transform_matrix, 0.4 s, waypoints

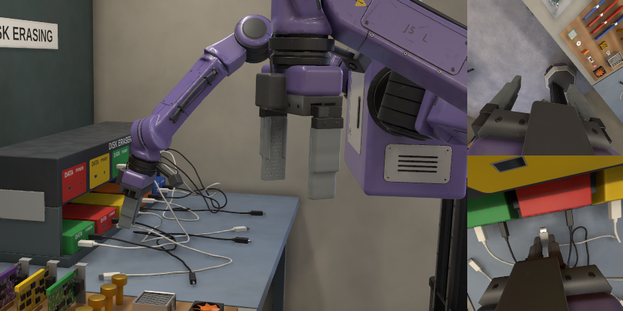R 610 -158 916, 27 -2 -96, -11 -99 -1, 16. L 256 522 1162, 0 0 -100, 48 -88 0, 94. Base. Camera 281 1201 1292, 7 -99 -16, -100 -7 2
right matrix: 0.956 -0.114 0.270 0.610 -0.112 -0.993 -0.023 -0.158 0.271 -0.008 -0.962 0.916; gripper: 0.016
left matrix: 0.876 0.483 0.000 0.256 0.483 -0.876 -0.001 0.522 -0.001 0.001 -1.000 1.162; gripper: 0.094
base: 0.000 0.000 0.000

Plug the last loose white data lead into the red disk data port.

right matrix: 0.954 -0.116 0.275 0.622 -0.114 -0.993 -0.027 -0.161 0.276 -0.006 -0.961 0.910; gripper: 0.000
left matrix: 0.876 0.483 0.000 0.256 0.483 -0.876 -0.001 0.523 -0.001 0.001 -1.000 1.161
